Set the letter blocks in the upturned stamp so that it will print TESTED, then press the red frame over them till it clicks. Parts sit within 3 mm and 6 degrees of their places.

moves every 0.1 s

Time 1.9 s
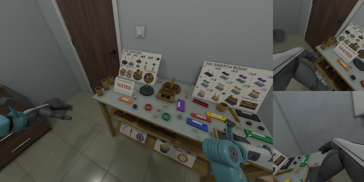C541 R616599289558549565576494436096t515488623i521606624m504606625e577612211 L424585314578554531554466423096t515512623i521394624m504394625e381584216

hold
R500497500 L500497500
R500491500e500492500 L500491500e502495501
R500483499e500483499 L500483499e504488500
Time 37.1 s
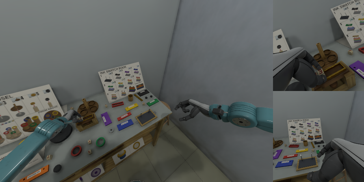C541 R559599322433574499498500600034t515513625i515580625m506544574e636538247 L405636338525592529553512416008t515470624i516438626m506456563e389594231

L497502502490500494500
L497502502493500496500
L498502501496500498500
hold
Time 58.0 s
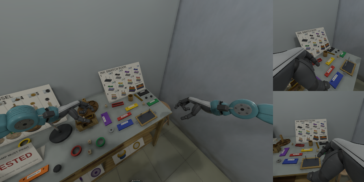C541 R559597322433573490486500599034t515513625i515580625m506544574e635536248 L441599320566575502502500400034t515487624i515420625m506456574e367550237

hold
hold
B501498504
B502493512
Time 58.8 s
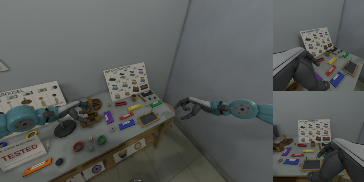C541 R559597322433574490486500599034t515513625i515580625m506544574e635536249 L441599320567574502502500400034t515487624i515420625m506456574e367550238

B508467555
B508464562
B509460567
B510457572
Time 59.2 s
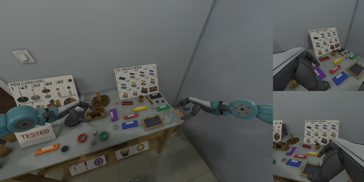C541 R559597322433574490486500599034t515513625i515580625m506544574e635536249 L441599320567574502502500400034t515487624i515420625m506456574e367550237

B511455576
L501500501 B512454579
B512453580
B512453580
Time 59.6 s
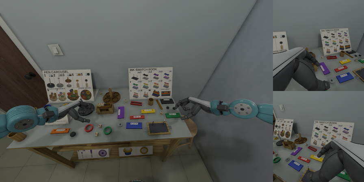C541 R559597322433573490486500599034t515513625i515580625m506544574e635536249 L441599320567574502502500400034t515487624i515420625m506456574e367550237

R500500500 B512453580
B512454578
B511455575
B510458571
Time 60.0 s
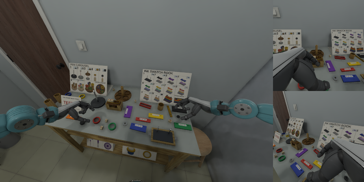C541 R558597322433573490486500599034t515513625i515580625m506544574e636536253 L441599320567574502502500400034t515487624i515420625m506456574e369550234

B510461567
B509464561
B507468554
B506472546
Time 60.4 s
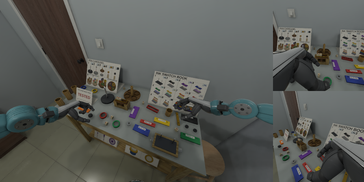C541 R558597322433573490486501599034t515513625i515580625m506544574e636536251 L441599320567574502502500400034t515487624i515420625m506456574e368550235

B505477538
B503482530
B502488521
B501494511
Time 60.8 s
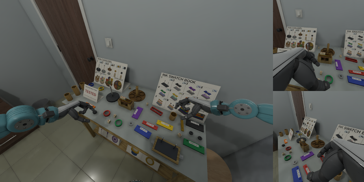C541 R558597322433573490486500599034t515513625i515580625m506544574e635536248 L441599320567575502502500400034t515487624i515420625m506456574e367550237

hold
hold
hold
hold
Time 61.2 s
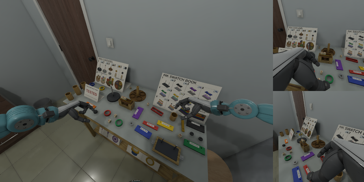C541 R559597322433573490486500599034t515513625i515580625m506544574e635536248 L441599320567575502502500400034t515487624i515420625m506456574e367550237

hold
R506510508500498500500
R512520517500495500500
R518530526499493500500
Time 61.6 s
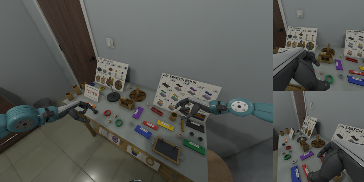C541 R561601325433574488482501598034t515513625i515580625m506544574e634538252 L441599320567575502502500400034t515487624i515420625m506456574e367550237

R521535530500491501500e490527526
R524540526501490502500e488535525
R527544517501491502500e488537518
R528545501500491501500e490536508
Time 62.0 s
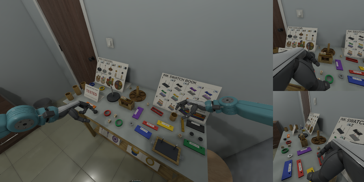C541 R571617335434572478469500595034t515513625i515580625m506544574e629550262 L441599320567575502502500400034t515487624i515420625m506456574e367550237

R527545485500491500500e494533498
R526542474500491500500e496529492
R524538470500491500500e497526489
R519536472500492501500e494525492
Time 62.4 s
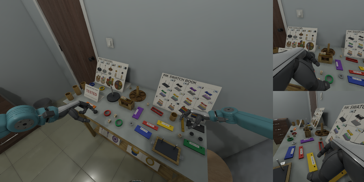C541 R582634326437571470457500590034t515513625i515580625m506544574e627563260 L441599320567575502502500400034t515487624i515420625m506456574e367550237

R514534478499493501500e491525496
R508529488499495500500e489523500
R503524495e489520502
R501514499
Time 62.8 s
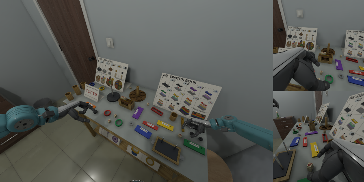C541 R586646319439571465450500587034t515513625i515580625m506544574e623573260 L441599320567575502502500400034t515487624i515420625m506456574e367550237

hold
hold
hold
hold
R492506499t500503500i500497500
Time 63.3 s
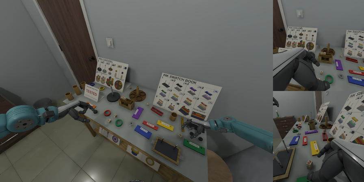C541 R586648319439571465450500587034t515513625i515580625m506544574e622574260 L441599320567575502502500400034t515487624i515420625m506456574e367550237

R484512498t500505500i500495500e495511497
R482514498e493515496
R485514499t500505500i500496500e492514497
R489513499t500504500i500496500
